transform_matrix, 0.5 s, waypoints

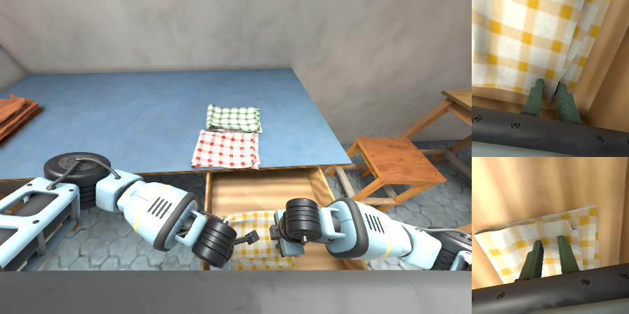R 311 -137 689, -1 5 -100, -100 -3 1, 24. L 269 35 689, 1 -3 -100, -100 -5 -1, 23. Base. Head 0 52. Camera 207 0 1250, 62 0 -78, 0 -100 0
right matrix: 0.034 -0.999 -0.013 0.311 -0.998 -0.034 0.045 -0.137 -0.046 0.011 -0.999 0.689; gripper: 0.024
left matrix: 0.051 -0.999 0.007 0.269 -0.998 -0.051 -0.032 0.035 0.032 -0.005 -0.999 0.689; gripper: 0.023
base: 0.000 0.000 0.000
head: -0.001 0.902

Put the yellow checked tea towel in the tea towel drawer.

right matrix: 0.034 -0.999 -0.013 0.304 -0.998 -0.034 0.045 -0.138 -0.046 0.011 -0.999 0.687; gripper: 0.011
left matrix: 0.051 -0.999 0.006 0.277 -0.998 -0.051 -0.032 0.035 0.032 -0.004 -0.999 0.689; gripper: 0.011
head: -0.003 0.900
